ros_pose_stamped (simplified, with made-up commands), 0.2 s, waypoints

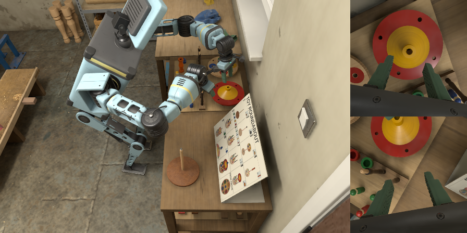R 567 -82 177, 27 32 -91, 76 -66 0, 54. L 662 55 151, 14 -9 -99, -50 -87 1, 52. Base. Camera 598 -1049 1190, -14 61 -78, 99 14 -6
right_pose: {position: {x: 0.5666, y: -0.0816, z: 0.1765}, orientation: {x: -0.889, y: -0.405, z: -0.194, w: 0.090}}
right_gripper: {position: 0.0538}
left_pose: {position: {x: 0.6620, y: 0.0549, z: 0.1514}, orientation: {x: 0.963, y: -0.255, z: 0.081, w: 0.026}}
left_gripper: {position: 0.0516}
base: {forward: 0.0000, left: 0.0000, turn_left: 0.000}

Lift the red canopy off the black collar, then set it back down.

right_pose: {position: {x: 0.5665, y: -0.0818, z: 0.1769}, orientation: {x: -0.892, y: -0.400, z: -0.190, w: 0.089}}
left_pose: {position: {x: 0.6738, y: 0.0472, z: 0.1268}, orientation: {x: 0.964, y: -0.253, z: 0.081, w: 0.027}}
base: {forward: -0.0002, left: -0.0002, turn_left: 0.000}
